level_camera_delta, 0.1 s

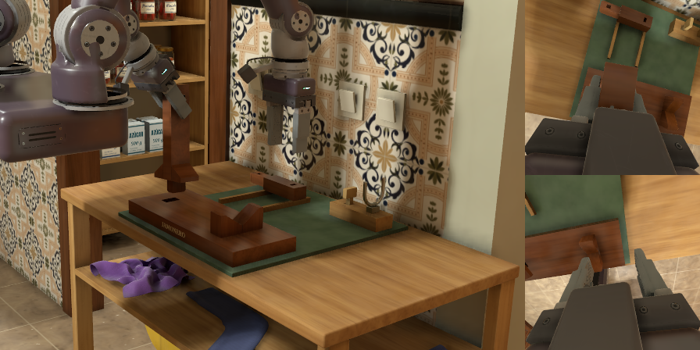R 54 344 1475, 0 100 0, 62 0 -79, 61. L -170 331 1689, 48 81 35, 68 -9 -73, 34. Base. Camera 1445, 1 27 96, 100 -3 0

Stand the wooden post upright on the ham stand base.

R500501500 L490505496511507500487
